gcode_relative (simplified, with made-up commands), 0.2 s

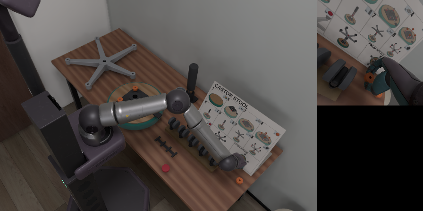R 514 -447 47, 0 0 -100, 100 0 0, 24, tips 15 26 124, 24 64 125, 6 67 125, -10 41 57, -22 41 52. Base. Camera -192 -673 1307, 43 47 -77, 74 -67 1

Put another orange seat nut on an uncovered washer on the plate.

G91 G1 X0.1 Y1.2 Z15.9 A0.0 B0.0 C0.0 S9.5
M100 (little) -0.6 1.6 -1.5
